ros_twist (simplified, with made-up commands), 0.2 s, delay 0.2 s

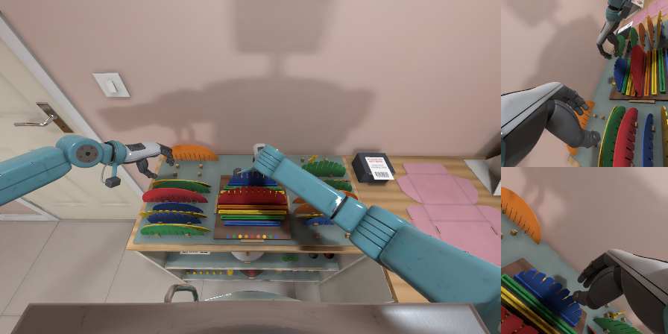R 551 -29 153, 13 1 -99, 99 2 13, 18, tips 15 30 124, 21 63 125, 4 63 125. L 492 283 215, 10 -9 -99, -75 65 -13, 47, tips 15 -16 124, 21 -78 125, 4 -78 125. Base. Head 0 52. Camera 99 0 726, 62 0 -79, 0 -100 0

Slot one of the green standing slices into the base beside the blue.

right_twist: {linear: {x: 0.045, y: -0.217, z: -0.009}, angular: {x: -0.02, y: 0.10, z: -0.05}}
right_gripper: {position: 0.017}
right_thumb: {thumb_x: 0.000, thumb_y: 0.000, thumb_z: 0.000}
right_index: {index_x: 0.000, index_y: 0.000, index_z: 0.000}
right_middle: {middle_x: 0.000, middle_y: 0.000, middle_z: 0.000}
left_twist: {linear: {x: 0.000, y: 0.000, z: 0.000}, angular: {x: 0.00, y: 0.00, z: 0.00}}
left_gripper: {position: 0.047}
left_thumb: {thumb_x: 0.000, thumb_y: 0.000, thumb_z: 0.000}
left_index: {index_x: 0.000, index_y: 0.000, index_z: 0.000}
left_middle: {middle_x: 0.000, middle_y: 0.000, middle_z: 0.000}
cmd_vel: {linear: {x: 0.000, y: 0.000}, angular: {z: 0.00}}
head: {pan: 0.00, tilt: 0.00}
